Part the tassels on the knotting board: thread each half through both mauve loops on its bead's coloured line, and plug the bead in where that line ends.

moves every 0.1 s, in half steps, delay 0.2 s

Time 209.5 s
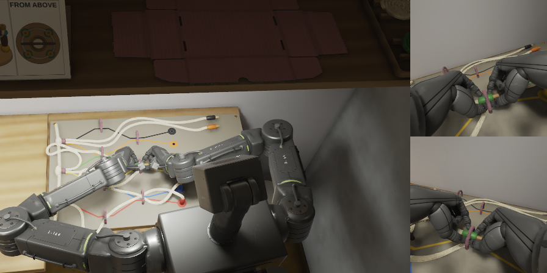C555 R500841449443582494489500599005t513526604i513550606m505537556r492535550l482534545e598798454 L493841447545588513526501403011t511476604i513443606m506463558r492466552l482467547e425798367

Lt503505501m500500503r500500503l501501503
Li499500500
R507498500 L501496498l500500501
R526498503 L495478497502502497500t502499500i500501500
R546496508e544490500 L492462498502506492500t502498500i500501500l500500501
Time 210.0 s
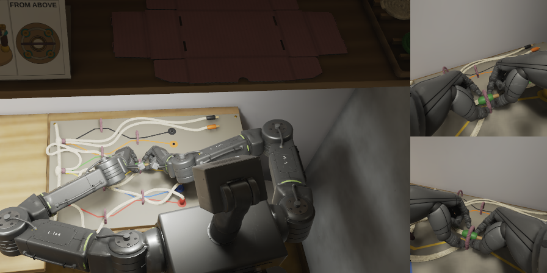C555 R500841449443582494489500599005t513526604i513550606m505537556r492535550l482534545e598798454 L493841447545588513526501403018t512483605i513442605m506464562r492466555l482468550e425797367

R563490515501500498500t499507499r500500499e562480501 L498450503504514481500t500497500l500500501
R570484522e568474498 L514450512504518472500t499496500i500503500
R568476530499500497500 L540460530506516465500t499494500i500504500
R561468535 L563474543507510463500t499494500
R554464538 L571486545505504466500t499496499i500503499l500500499
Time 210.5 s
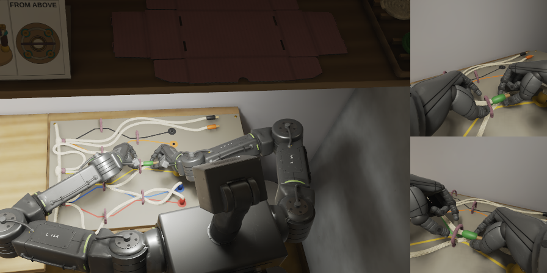C555 R511839452444583494489500599005t511526605i513550606m505537556r492535550l482534545e610794453 L495833449557581510518500402012t513479605i513445605m506464562r492466556l482467550e423794365

R545466535t502507498 L563492538504500472500t500494498i501506498m500500498r500500498l501500498
R531476522 L542496524t500498500i500502500m499500500r499500500l501500500
L522496510t500495499i500504499m500500498r500500498l500500499
Li500502500m500500498r500500498l500500498
L501498498501500498500t500502501i500497501m500499501r500500501l500500501
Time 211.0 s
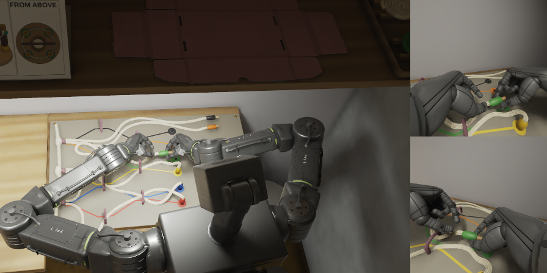C555 R519834458444583493489500599005t511526605i513550606m505537556r492535550l482534545e620790452 L506830456570570511516500401004t513473604i513449604m505464561r492466555l482467549e427800373

Lt500504501m500500502
hold
Lm500500501
hold
hold
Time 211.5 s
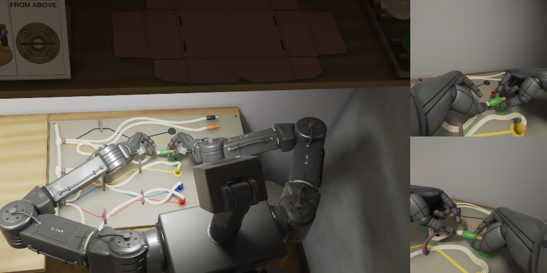C555 R519834458444583494489500599005t512526605i513550606m505537556r492535550l482534545e620790452 L506830456571569512516500401007t513474604i513447605m506464562r492466556l482467550e427800373

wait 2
L508508498
L514518499
L520524498
L517524498e509512512
L513518498
hold
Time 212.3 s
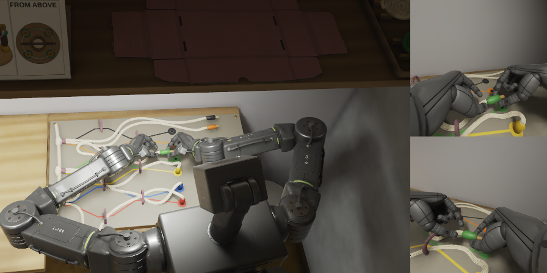C555 R519834458444583493489500599005t512526605i513550606m505537556r492535550l482534545e620790452 L508833456571569512516500401007t513474604i513447605m506464562r492466556l482467550e428802374

L504502498
Lt500498500i500503500
Lt500495500i500505500
Li500505500
Lt500496500i501505500
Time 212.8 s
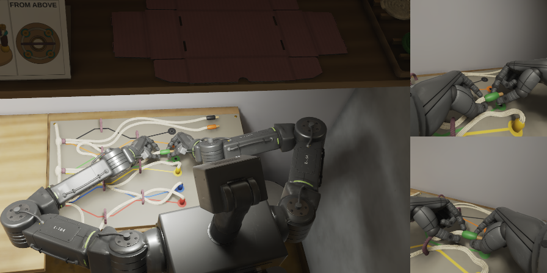C555 R519834458444583493489500599005t512526605i513550606m505537556r492535550l482534545e620790452 L509835456571569512516500401004t513473604i513449606m506464562r492466556l482467550e429802374

Lt500496500i501505500
Lt500496500i501506500
Lt500494500i501507499
Lt500493499i501507498
Lt500494499i500505499
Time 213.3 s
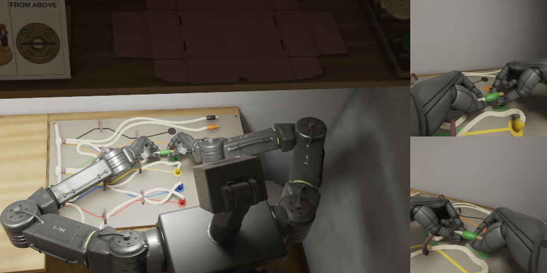C555 R519834458444583494489500599005t511526605i513550606m505537556r492535550l482534545e620790452 L509835456571569512516500401000t513470606i514453606m505464562r492466556l482467550e429802374

Rt503507498i501494498 Lt501490497i501511497m500500499r500500499l500500499
Li502512496m500500497r500500497l500500498
Lt501490497
Lm500500497l501500498
Lt500491497i501510497m500500497r500500498l501500498
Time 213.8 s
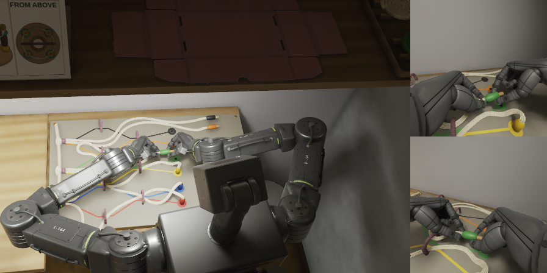C555 R519834458444583493489500599005t512526604i513550606m505537556r492535550l482534545e620790452 L509835456571569512516500401000t513469606i514453606m505463560r492466553l482467549e429802374

Lr500500498
hold
Lr500499499l500499499
Rt501504499i500497499 Lt501489497i502510497
Rt500501500i499500500 Lt501488497i502511497m500500499r500499499l500499499
Rt500499500i500501500 Lr500499498
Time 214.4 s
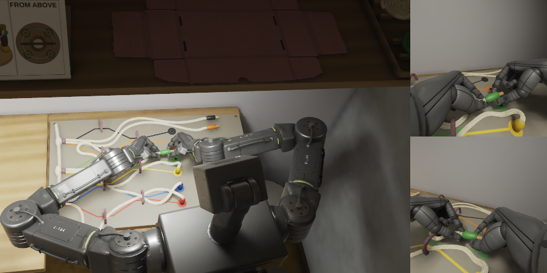C555 R519834458444583493489500599005t512526604i513550606m505537556r492535550l482534545e620790452 L509835456571569512516500401000t512470606i514455606m506463557r492465551l482466546e429802374

Rt500498500i500501500 Lm500499499l500500499
Rt501498500i500502500 Lm500499499
Rt501497500i500503500
Rt501496500i500506500m500500502r500500502l500500501
Rm500500504r500498503l500499503 Lt500488496i501512496m500500499
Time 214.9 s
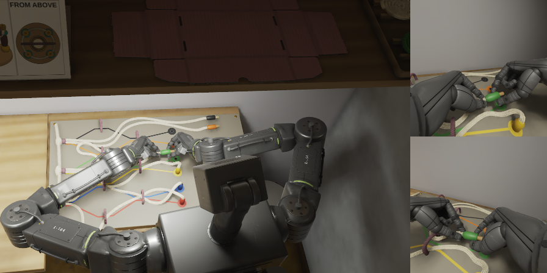C555 R519834458444583493489500599009t512523605i513553606m505537556r492535550l482534545e620790452 L509835456571569512516500401000t513469606i514454606m505462555r492465549l482466545e429802374

Rt500499500m500500504 Li501513496l500499499
Rt500501500m500499503r500499502l501499503 Lt501488496r500500499
Rm500500502r500500502l500500501 Lt501487496
Rm500500502l500500501 Li502512496m500500499
R507492500l500500501 Lt501486496i502513496l500500499
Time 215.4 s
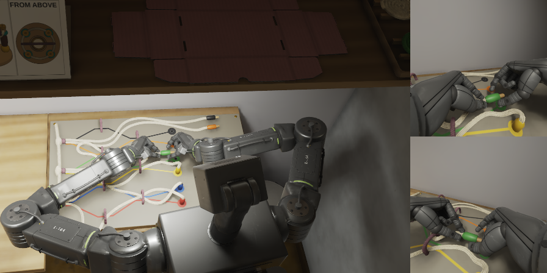C555 R519834458444583493489500599013t512521605i513558606m506536561r492533553l482533549e620790452 L509835456571569512516500401000t512470606i514455606m506463555r492465548l482465544e429802374

R521478500r500501502 Lt501485495r499499499
R545468505e547474486 Lm500500499
R575472510502496501500e584468470 Li502514495
R599480515501494503500 L505498499503504506500t501485495r500500499
R614490519501492503500 L510496499511512518500i503515495
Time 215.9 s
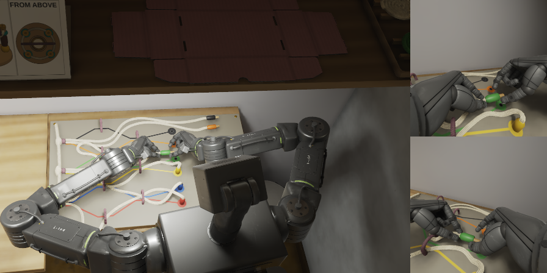C555 R523831459444583494489500599013t512521605i513558606m506536562r492534555l482533550e626786450 L509835456571569512516500401000t512470606i513454606m506462553r491464548l482465543e429802374

R619496522 L516492500518518529500
R620502525499496502500 L516492500521522535500t501484494
R618508528 L516490500522524538500i499515494
R617512530500498500500 L517492498522526538500t499482494
R615516533 L519492499522526538500
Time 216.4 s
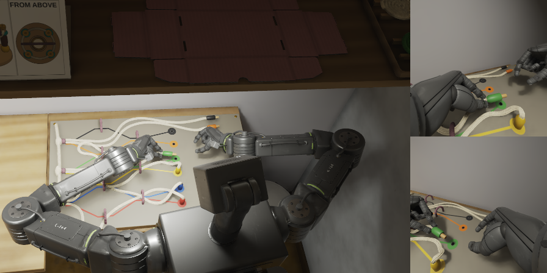C555 R545829464443582491485500599013t512521605i513558606m506536562r492534556l482533550e651783435 L511834457561578512506511401000t515471606i519456606m506462553r491464547l482465543e429801378

R613518532 L519492499523526536500t496486496i493508497
R604516532 L517492498523524536500m500500501r500500501
R589514526 L517492498523524536500l501500501
R564508518 L517494498522524538500
R536504509 L517494498522526538500m500500501
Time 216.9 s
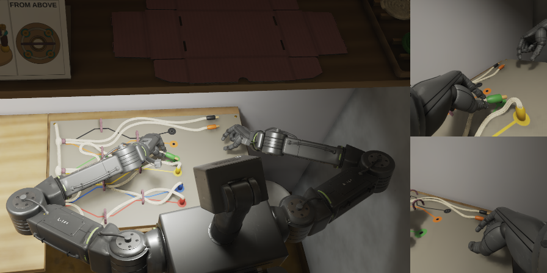C555 R568833471443582491484500599013t512521605i513558606m506536562r492534556l482533550e664781418 L514833457541590516483525405000t512471606i514455606m506463553r491464547l482465543e431798383

L515494497522526538500i502511496
L515494497523526536500t502486496
L515494497523524536500i502512496e512478528
L515494497523524536500m500500499
L518492497523526536500t502486496
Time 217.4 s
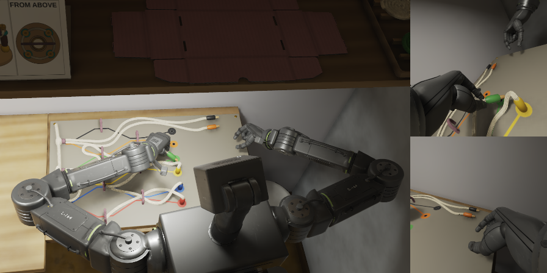C555 R574834473443582491484500599013t512521605i513558606m506536562r492534556l482533550e666781415 L516832457520595525459531414000t512470606i514454606m506463555r491464548l482465544e433795388

L518494497522526538500i502513495r500500499l500500499
L518494497522526538500t502485495m500500499
L516496496523524536500t502485495
L516496496523524536500t502485495i503515495
L516496496523524536500
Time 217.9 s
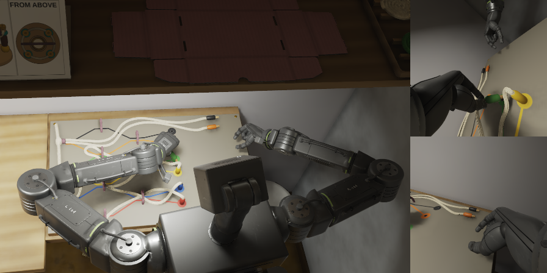C555 R574834473443582491484500599013t512521605i513558606m506536562r492534556l482533550e666781415 L519831458500592538437530428000t512470606i513454606m506462553r491464547l482465543e436791394

L515496497522526538500
L515496497522526538500i500515494
L514496496523526536500t500483494
L515496495523524536500
L514496496523524536500t499487496i497510496
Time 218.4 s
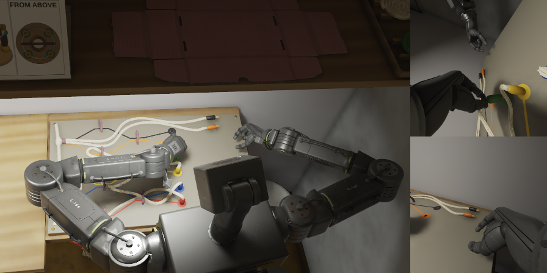C555 R574834473443582491484500599013t512521605i513558606m506536562r492534556l482533550e666781415 L523830458484582555417520447000t515471606i519455606m506463553r491464547l482465543e439788398

L515498495523524536500t498487496m500500501
L514498496522526538500r500500501l500500501e521474524
L514498496522526538500e519472523
L511498497519522532500m500500501e517474519
Li501512496e512486511
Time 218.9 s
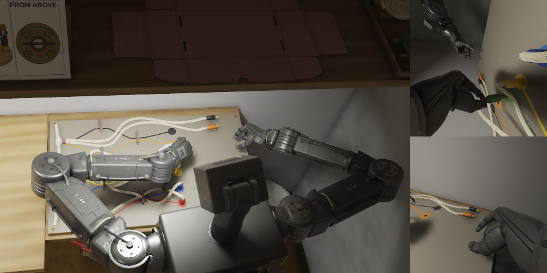C555 R574834473443582491484500599013t512521605i513558606m506536562r492534556l482533550e666781415 L525830458476568569407505463000t512470606i515454606m506463554r492464548l482465543e443784403

L502498497
Lt501487496i501513496
Lm500500499
Lt502486496r500500499
Li502513495l500500499
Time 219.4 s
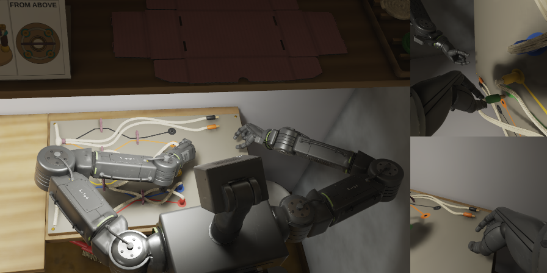C555 R574834473443582491484500599013t512521605i513558606m506536562r492534556l482533550e666781415 L526829458475561575405497470000t512470606i514455606m506463555r492464548l482465544e444782404

Lt502485495
Li503514495m500500499
R498498496 L496500495
Lt502485495
Li500515494
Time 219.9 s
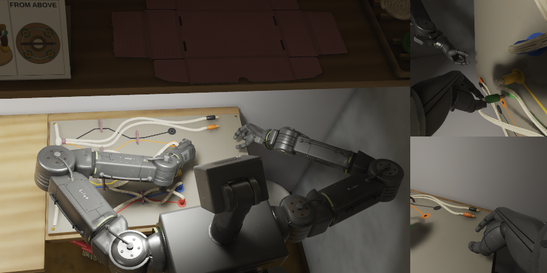C555 R574834473443582491484500599013t512521605i513558606m506536562r492534556l482533550e666781415 L526829458475561575405497470000t513470606i516454606m506463553r492464547l481465543e444782404

R497500498
L498498499t500488496i499511496
Lm500500501l501500501
R499498497 Lr500500501
Lt501487496i501512496
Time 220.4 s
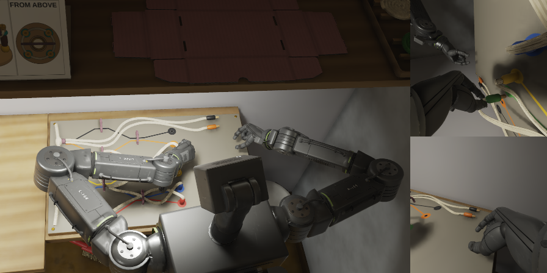C555 R574834473443582491484500599013t512521605i513558606m506536562r492534556l482533550e666781415 L526829458475561575405497470000t513470606i515454606m506463553r492464547l482465543e444782404

L499500497501500498500
L502508497503500490500t501486496i501512496
L502514497504500484500i500512495r500500499
L502512497504500484500l500500499
Lt501485495i501513495
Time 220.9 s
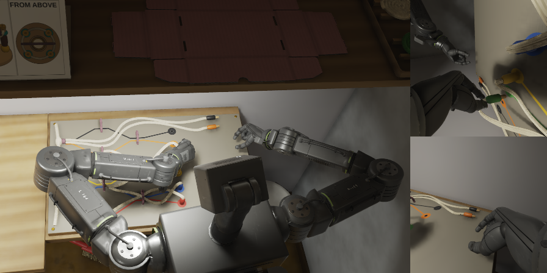C555 R574834473443582491484500599013t512521605i513558606m506536562r492534556l482533550e666781415 L526830458477561576405501470000t513470606i515455606m506463554r492464548l482465544e443785403

Lm500500499
Li503515494
Lr500499499
Lt501485495i501516494
hold
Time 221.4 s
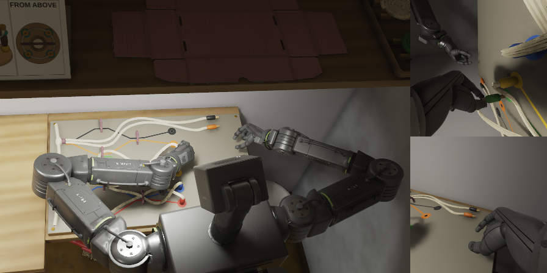C555 R574834473443582491484500599013t512521605i513558606m506536562r492534556l482533550e666781415 L526831458479561577405505470000t514469606i517454606m506463553r492464547l482465543e442787402

L497500498t500489497i499512496
L494502499502500492500m500500501r500501501l500500501
L492506498503500486500
L494510499503500486500t501487496i501512496
L495512497
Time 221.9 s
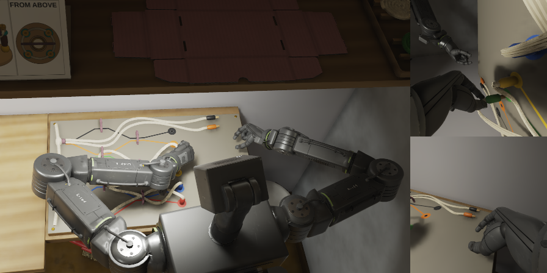C555 R574834473443582491484500599013t512521605i513558606m506536562r492534556l482533550e666781415 L526832458481561577405507470000t512470606i514455606m506463553r492464547l482465543e441789400

L497516498t502486496
L499518497i502513496
L499522497t502485495i502514495
L498526499t502487496i502512496
L497524501m500500501r500500501
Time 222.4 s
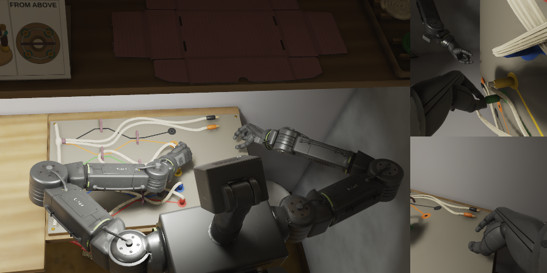C555 R574833472443582491484499599013t512521605i513558606m506536562r492534556l482533550e666781415 L526834458484560578405513470000t511470606i513454606m506463554r492465548l482465544e440793398

Lm500500502l501501501
L497516501r500500502
Lm500501502l501501502
Lr500501501
Ll500500501
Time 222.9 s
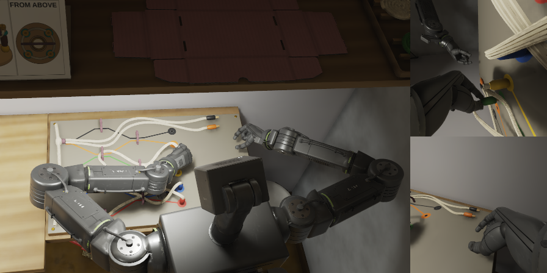C555 R574834472443582491484500599013t512521605i513558606m506536562r492534556l482533550e665781415 L526835458484560578405513471000t504468604i513453606m506463556r492465550l482466545e440794398

L495506501
L495496501
L496488500
L497480501
L498478499r500500501
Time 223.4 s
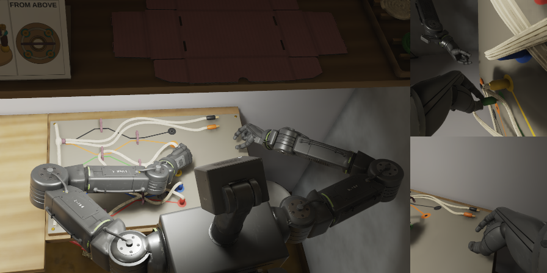C555 R574834473443582491484500599013t512521605i513558606m506536562r492534556l482533550e665781415 L526835458484561578405513471000t505469605i513454606m506464557r492465550l482466546e440793398

L499482497
Lt506488497i502509497r500499499l500499499
Lm500499499
hold
hold
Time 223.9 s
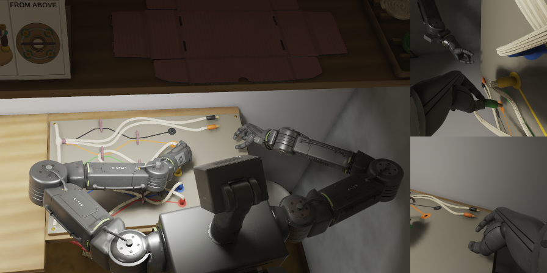C555 R574834473443582491484500599013t512521605i513558606m506536562r492534556l482533550e666781415 L526832458484561578405512470000t508469605i515457606m506464556r492465550l482466545e440791398

L506502490
L513504482
L520508477e512508511
L519508479
L513506485
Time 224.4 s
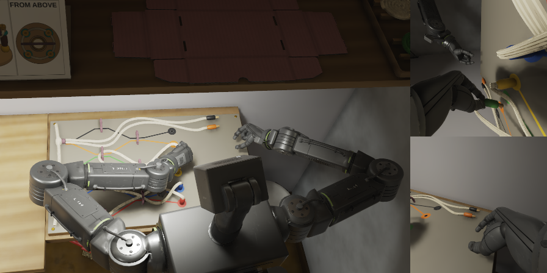C555 R574834473443582491484500599013t512521605i513558606m506536562r492534556l482533550e666781415 L527833456484561578405512470000t508469605i515457606m506463556r492465549l482465545e441792399

L506504490
hold
hold
hold
L499502497
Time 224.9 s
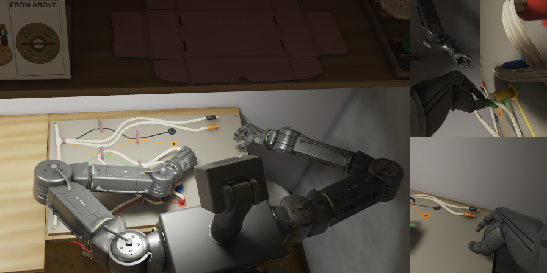C555 R574834473443582491484500599013t512521605i513558606m506536562r492534556l482533550e666781415 L529834455484561578405512470000t508469605i515457606m506463556r492465549l482465545e442793400

L499506497
L499508497
L500508496
hold
hold
hold
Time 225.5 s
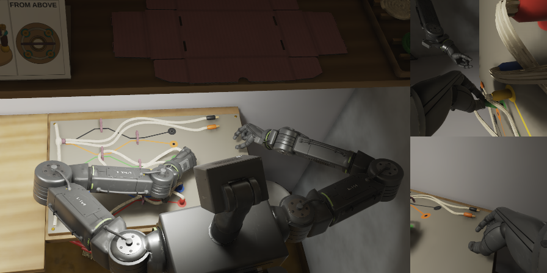C555 R574834473443582491484500599013t512521605i513558606m506536562r492534556l482533550e666781415 L529835454484561578405512470000t508469605i515457606m506463556r492465549l482465545e442794400

L498500499
Lm500500499l500500499
hold
hold
hold
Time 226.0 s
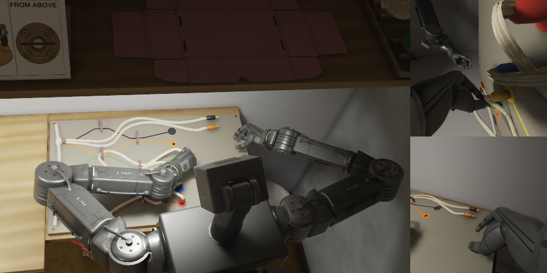C555 R574834473443582491484500599013t512521605i513558606m506536562r492534556l482533550e666781415 L529835454484561578405512470000t508469605i515457606m506463555r492465549l482466544e442794400

hold
hold
Li500510496r499500499
Li500509497
hold
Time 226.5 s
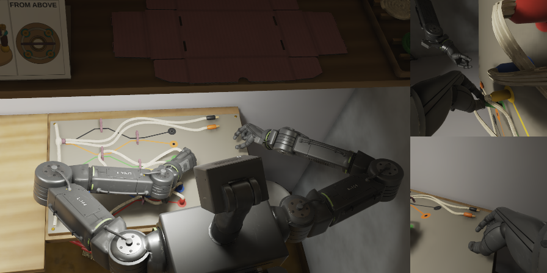C555 R574834473443582491484500599013t512521605i513558606m506536562r492534556l482533550e666781415 L529835454484561578405512470000t508469605i515457606m506463555r492465549l482466544e442794400

hold
Li502510496
Li502509497
hold
L497498501498500503500
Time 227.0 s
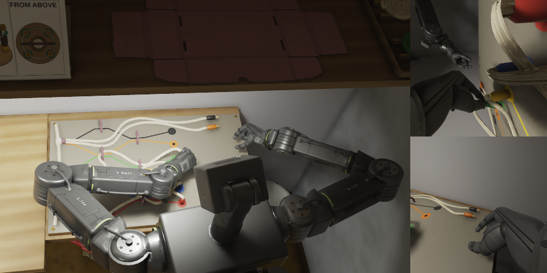C555 R574834473443582491484500599013t512521605i513558606m506536562r492534556l482533550e666781415 L529835454484561578405512470000t508469605i515456606m506463555r491465549l482466544e442795400

L494498503494500506500i500510496
L489498507492500507500
L488496509492500507500
L488496509491500508500
L488498509491500508500i502511496
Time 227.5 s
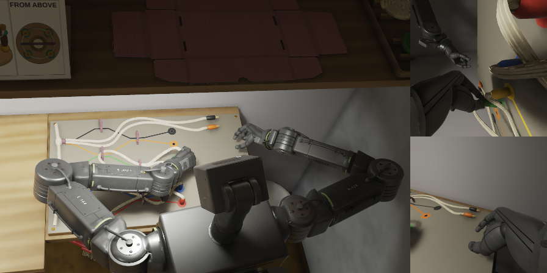C555 R574834473443582491484500599013t512521605i513558606m506536562r492534556l482533550e666781415 L528835456481563575405508470000t507469605i514456606m506463555r491465549l482466544e442791401

L487500511491500508500
L485502510491500508500l501500501
L489504507m500500501r500500501
hold
Lm500500502
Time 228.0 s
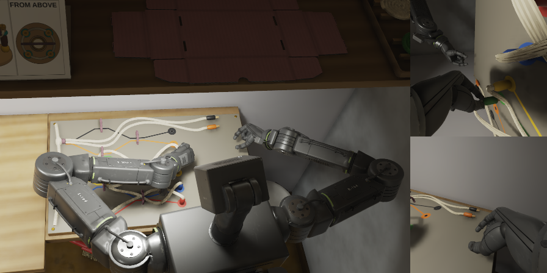C555 R574834472443582491484500599013t512521605i513558606m506536562r492534556l482533550e666781415 L526834457478566572405501470000t507469605i514456606m506463555r491465549l482466544e443786402

L496506500r500501501l500501501
hold
hold
L497502498
L499498497499500502500
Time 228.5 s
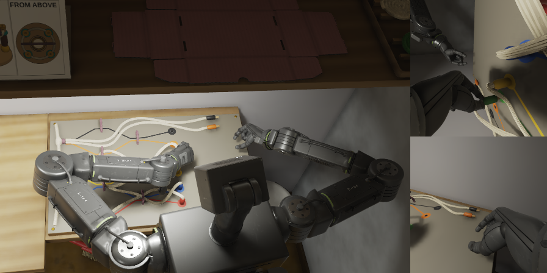C555 R574834472443582491484500599013t512521605i513558606m506536562r492534556l482533550e665781415 L526834458478567571405501470000t507469605i514456606m506463557r491466550l482467546e443786402

L500492496
L501490494
L501490494
hold
Li501509497m500500499r500499499
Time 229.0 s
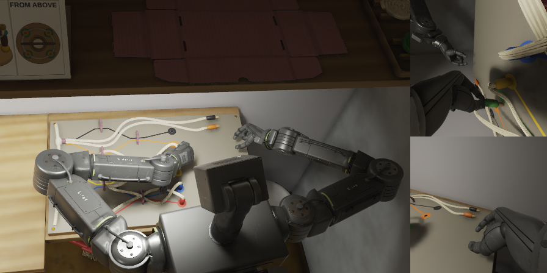C555 R574834473443582491484500599013t512521605i513558606m506536562r492534556l482533550e666781415 L526833457478567571405500470000t508469605i514457606m506463557r491466550l482467546e443784403

Ll501499499
hold
Lm500500499r500500499
R488500498499492502500
R468500500498480503500
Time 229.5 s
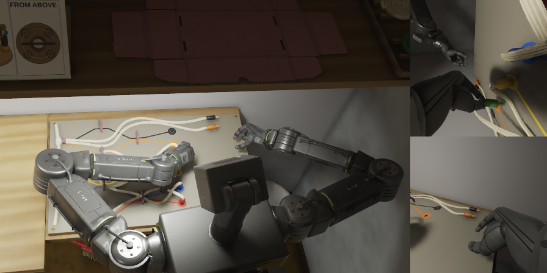C555 R574834473443582491484500599013t512521605i513558606m506536562r492534556l482533550e666781415 L526833457478567571405500470000t508469605i514457605m506463556r491465550l482466545e443784403

R447502500495466504500e471496550
R436502503495458504500e462494563
R429502503495456504500e453492570 L498500499
R429502503496454507500
R429500503496454507500
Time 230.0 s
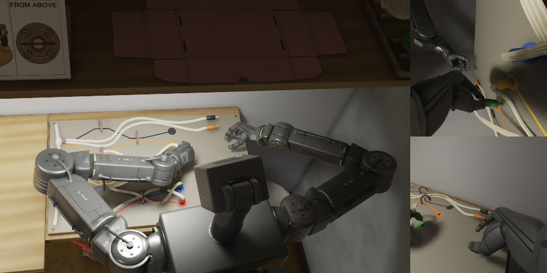C555 R565834473445580476463502593013t512521605i513558606m506536562r492534556l482533550e660780424 L526833457478567571405500470000t508469605i514457605m506463555r491465549l482466545e443784403

R429500503496454507500
R427500502496454507500
R426502501496454507500
R426502501496454507500
R427502500496454507500
